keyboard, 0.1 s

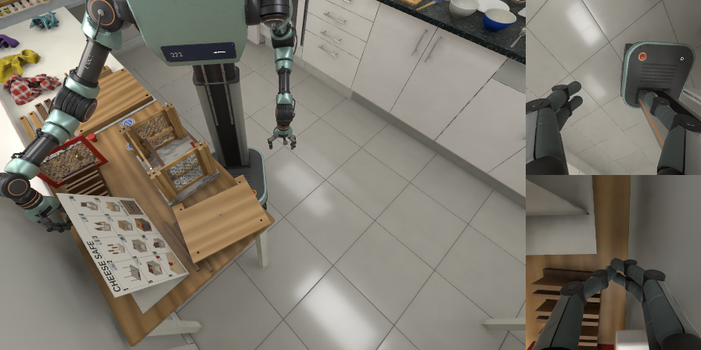R -707 852 311, 9 99 -13, -71 -3 -71, 0, tips 0 -4 145, 12 4 146, -12 6 146. L 76 1044 788, 0 100 -1, -100 0 -7, 90, tips 0 54 145, 12 -53 147, -12 -53 147. Base. Camera 1734, -2 86 51, 100 2 0

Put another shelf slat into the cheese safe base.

R> thumb 0 -5 2 index 0 4 2 middle 0 3 1
